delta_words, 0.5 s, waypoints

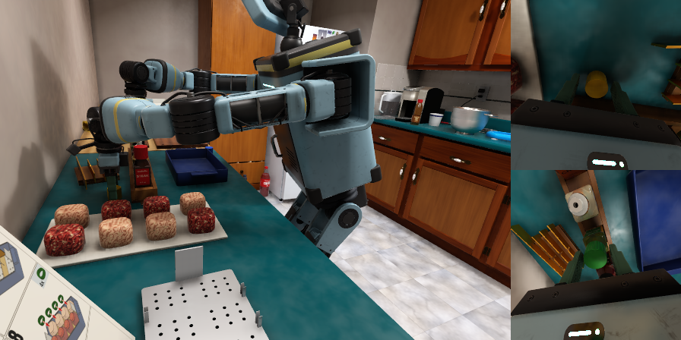R -406 234 1002, -2 100 1, 95 1 31, 48. L -388 353 761, 0 100 1, -37 -1 93, 58. Base. Camera 378, 2 32 95, 100 -7 0

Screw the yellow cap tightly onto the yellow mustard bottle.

R up 1 tipaway 0 L down 5 ccw 1 close 28 B500500500
